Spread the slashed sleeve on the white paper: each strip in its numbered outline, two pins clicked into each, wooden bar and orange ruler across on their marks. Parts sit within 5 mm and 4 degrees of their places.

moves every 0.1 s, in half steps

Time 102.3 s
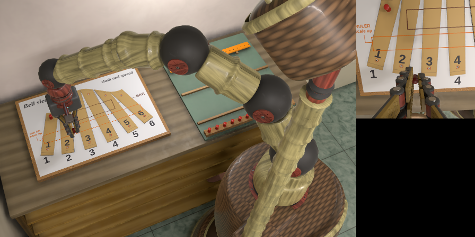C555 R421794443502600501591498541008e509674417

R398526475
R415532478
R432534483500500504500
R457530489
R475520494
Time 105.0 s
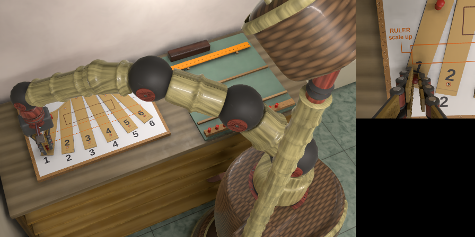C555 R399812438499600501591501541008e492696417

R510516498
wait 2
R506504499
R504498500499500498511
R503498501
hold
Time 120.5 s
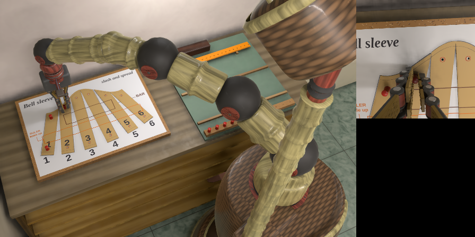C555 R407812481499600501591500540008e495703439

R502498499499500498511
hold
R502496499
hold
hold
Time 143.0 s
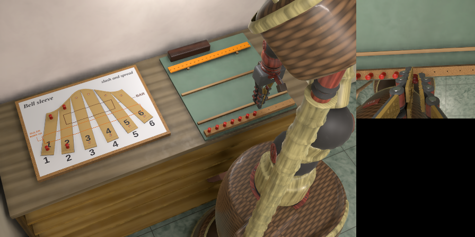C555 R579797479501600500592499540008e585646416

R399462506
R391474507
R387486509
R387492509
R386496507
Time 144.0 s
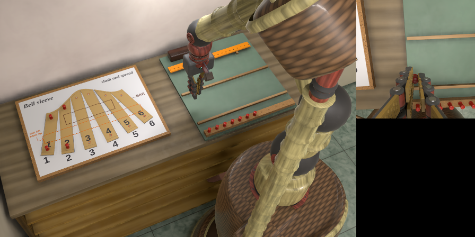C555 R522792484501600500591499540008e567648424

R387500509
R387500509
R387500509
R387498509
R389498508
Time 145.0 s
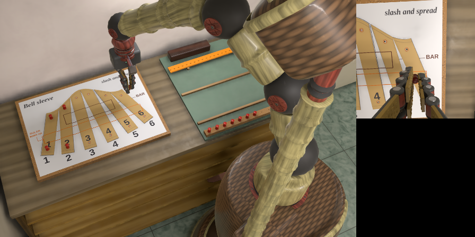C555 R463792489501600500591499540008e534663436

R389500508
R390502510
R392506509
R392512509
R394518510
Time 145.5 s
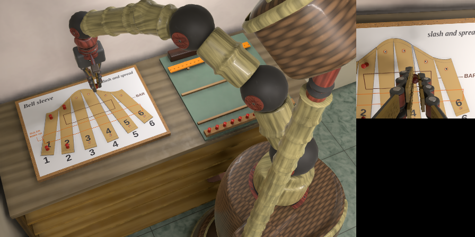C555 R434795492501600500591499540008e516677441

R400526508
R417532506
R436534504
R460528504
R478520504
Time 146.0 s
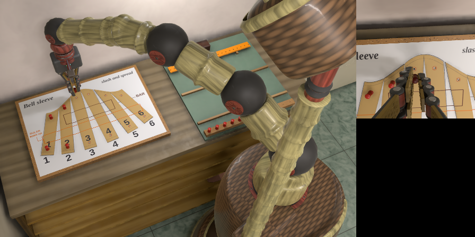C555 R415803493501600500591499540008e502695444

R492508502
hold
hold
hold
hold
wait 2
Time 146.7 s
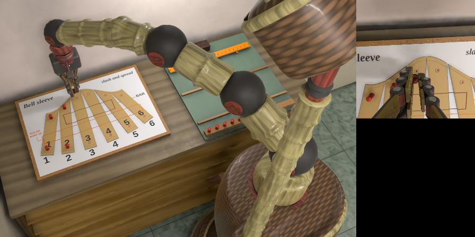C555 R415804493500600500591500540008e501697444

R504496500
hold
hold
hold
R504504500
R507510501
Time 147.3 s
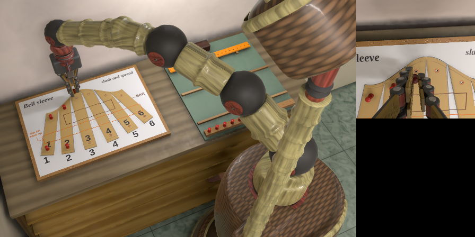C555 R415805494500600500591500540008e501697444

R507516501
R504514500
R504512498
R502510499
R502510499
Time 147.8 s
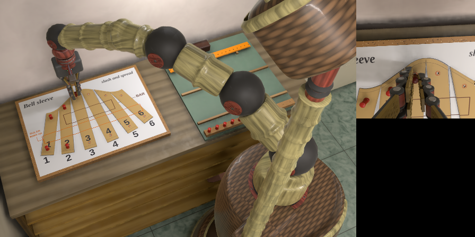C555 R415809494500600500591500540008e500699445

R502512499
R504512498
R505514497
R507516497
R507518497
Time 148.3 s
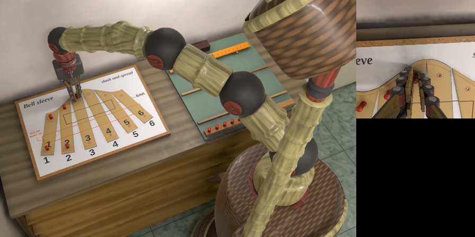C555 R415812494499600501591500540008e500700445

R507514497
hold
hold
R505504497
R502498499497500499511
R502496499
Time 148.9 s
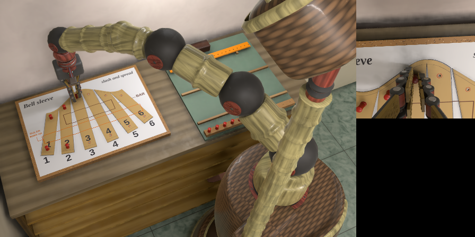C555 R415812494500600500591500540008e500701445

R502496499500500500500
hold
hold
R504494500
R504492500
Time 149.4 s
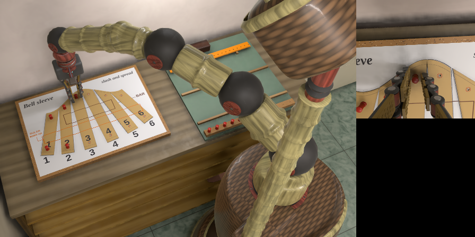C555 R415812494500600500591500540019e500701445

R503484501
R504470498
R508448498
R519432498
R547426496
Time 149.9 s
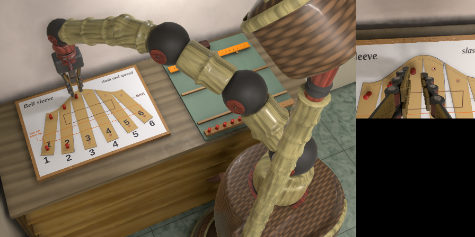C555 R418802493500600500591500540019e502695444

R580434491
R603448489
R612466489
R616482487
R617490489
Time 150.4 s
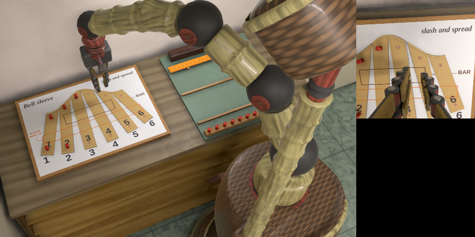C555 R444792490499600501591501540019e520673439

R618494488
R618496488
R617498486
R618498488
R618498488
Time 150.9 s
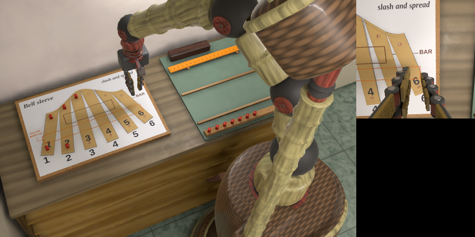C555 R475792487499600500591501540019e538660434

R618496488
R617498486
R617496489
R617498489
R617496489
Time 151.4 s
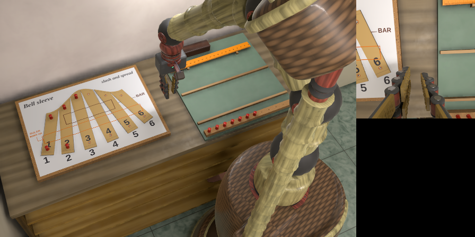C555 R505792484499600500591501540019e556652428

R618498488
R618496488
R618498488
R617498489
R617498489
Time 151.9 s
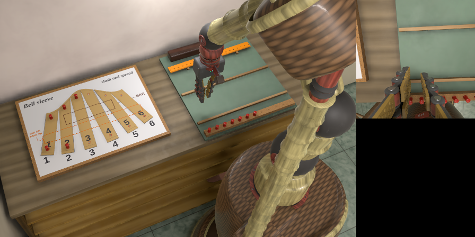C555 R535792480499600500591501540019e571647420

R617498491
R618502488
R617506489
R615514490
R610520490
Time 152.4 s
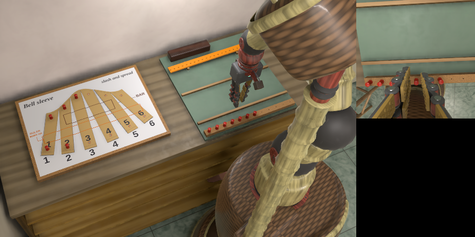C555 R565795477498600500591502540019e582645413

R597524490
R579526494
R554522497
R534518497
R517508499
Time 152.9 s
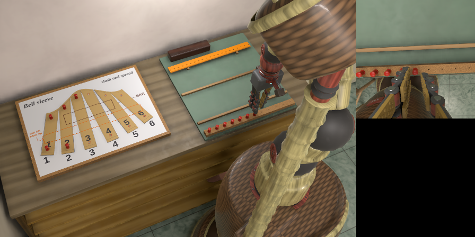C555 R580801475499600500591501540019e585646415

hold
hold
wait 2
R500498500
hold
hold
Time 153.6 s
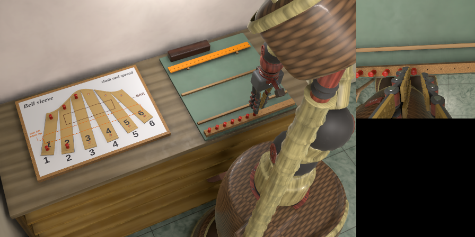C555 R580801476500600500591500540019e585646416

hold
R496506497
R495514498
R496522497
R499526498
R499528498
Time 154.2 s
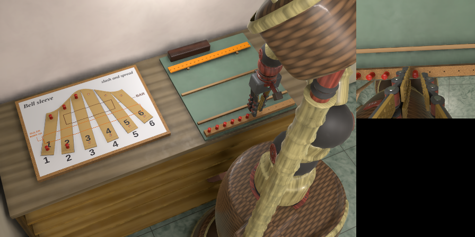C555 R579806476500600500591500540019e584648420

R501524497
R502516499
R502508499
hold
hold
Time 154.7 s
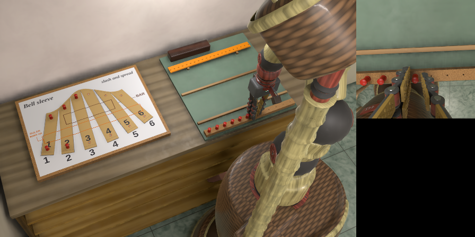C555 R579810476500600500591501540019e584650424

R501498497502500499481
hold
R499498498500500500500
hold
hold
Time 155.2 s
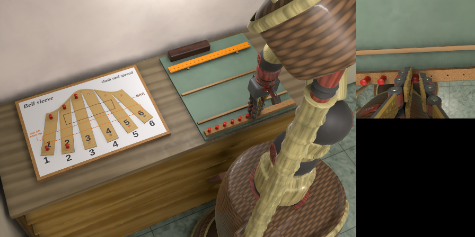C555 R579810476500600500591500540010e584650424

hold
hold
hold
hold
hold
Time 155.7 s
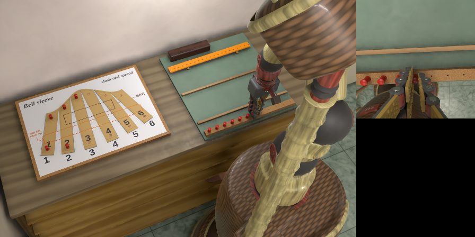C555 R579810476500600500591500540008e584650424

R501486497
R501472497
R495450498
R482438495
R451436490
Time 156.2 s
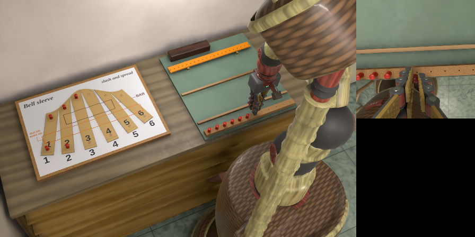C555 R577802475500600501591500540008e584646416

R423446481
R401460478
R391474476
R389486475
R388492473
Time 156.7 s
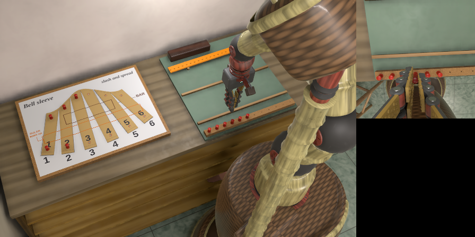C555 R553793470502600501591498540008e581644408

R389496475
R387498476
R389500475
R389498475
R389498475
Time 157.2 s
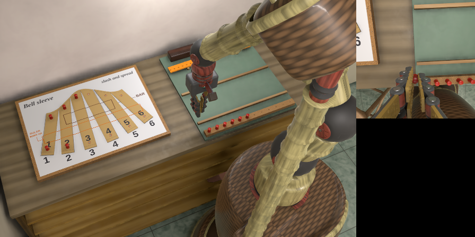C555 R524792464502600501591498540008e571645412

R388498473
R389498475
R389498475
R389500475
R389500475
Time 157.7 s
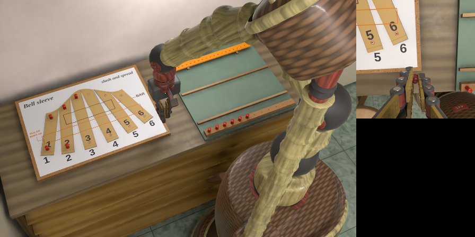C555 R495792458501600501591498540008e556649416

R390498477
R390498477
R390500477
R390502477
R390506477
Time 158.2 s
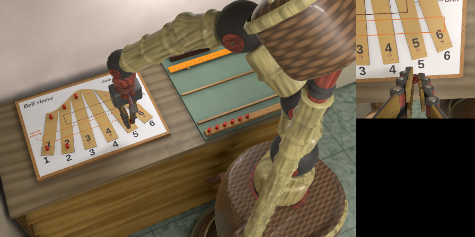C555 R466793452501600501591499540008e538655418

R391514476
R394522477
R399528479
R416534482
R433534485
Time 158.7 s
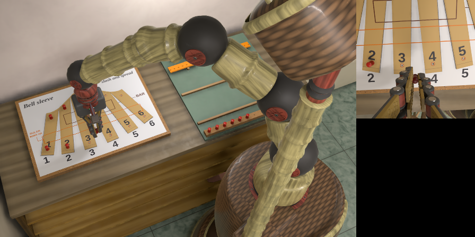C555 R439799446501600501591498540008e519667419

R458530491
R476520496499500503500
R491510500
hold
R502498499
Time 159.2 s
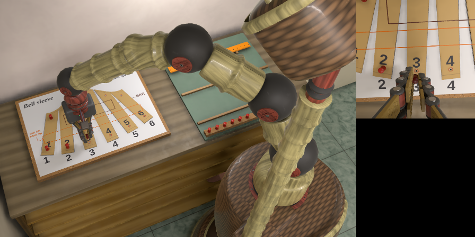C555 R433804445500600500591500540008e514672419

hold
R502498499
R504504503
R506512504
R505516502
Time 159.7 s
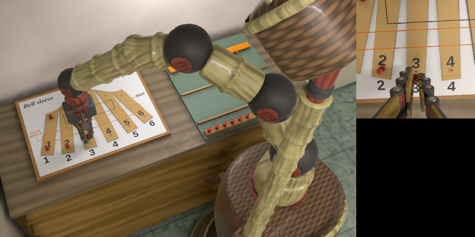C555 R433806445500600500591500540008e513673419

R504516500
R502512499
R502510499
R502508499
R504510500
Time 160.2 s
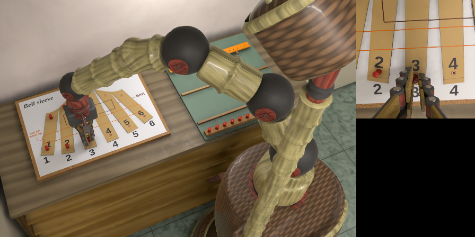C555 R433810445500600500591500540008e512675420

R504512500
R504514498
R505516497
R507516497
R507512497
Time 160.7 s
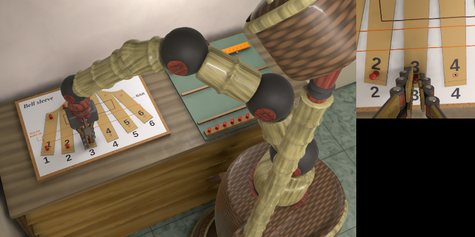C555 R433812445500600501592500540008e511676420

hold
hold
R504506498
R502498499500500500511
hold
hold
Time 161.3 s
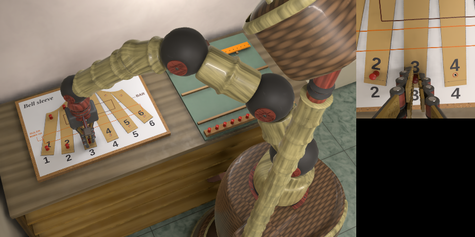C555 R433812445500600501592500540008e511676420

R502498499498500501500
hold
hold
hold
hold
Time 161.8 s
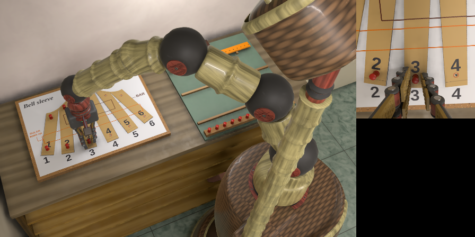C555 R433813445500600500591500540019e511676420

R503492501
R502484499
R502470499
R507448501
R518432505
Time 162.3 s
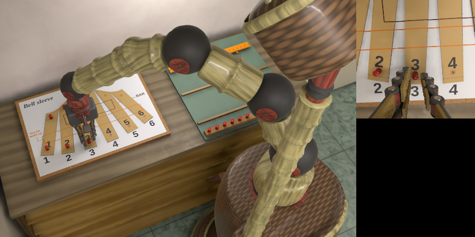C555 R434807445500600500592500540019e513673419

R546426509
R579436513
R602450518
R612468522
R615482523
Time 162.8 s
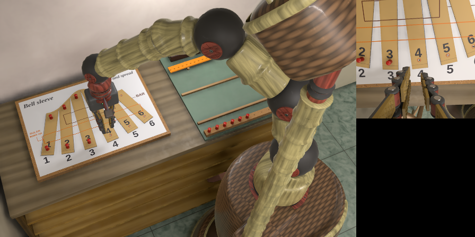C555 R453793449499600500592501540019e531659418

R615492523
R617496522
R619498523
R618496524
R617496522
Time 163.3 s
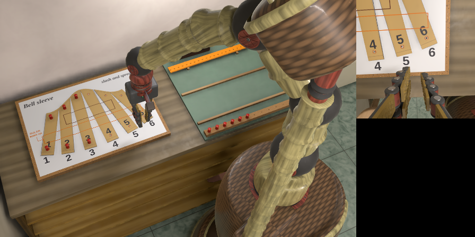C555 R483792455499600500592501540019e550651417

R617498522
R618498524
R618498524
R618498524
R618498524
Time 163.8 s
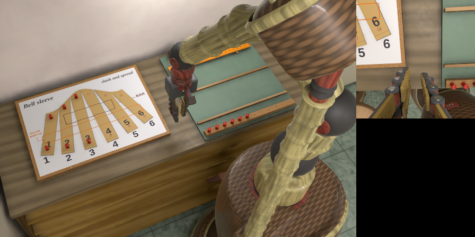C555 R513792461499600499592502540019e567646414

R618498524
R618500524
R618500524
R618504524
R617508522503500496500
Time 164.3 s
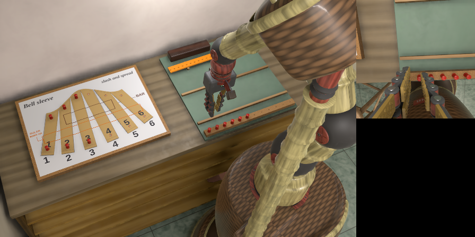C555 R543793466498600499592502540019e579644409

R615514523
R610518523
R596524521
R578528516
R553524510
